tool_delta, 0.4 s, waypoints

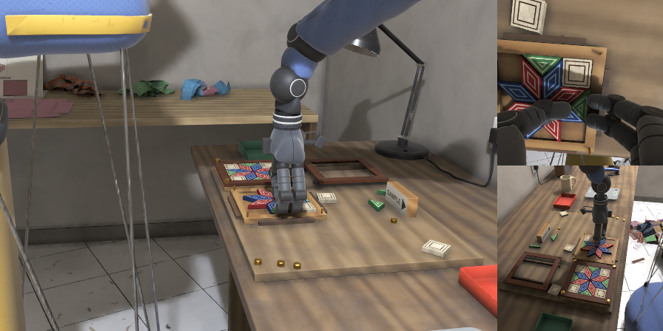R 86 455 1146, 0 100 2, 20 2 -98, 21, tips 0 -24 159, 15 20 160, -15 19 160. Camera 497, 1 30 95, 100 -3 0

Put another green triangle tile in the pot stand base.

R499500503500500500485t500505497i500495498m500495498
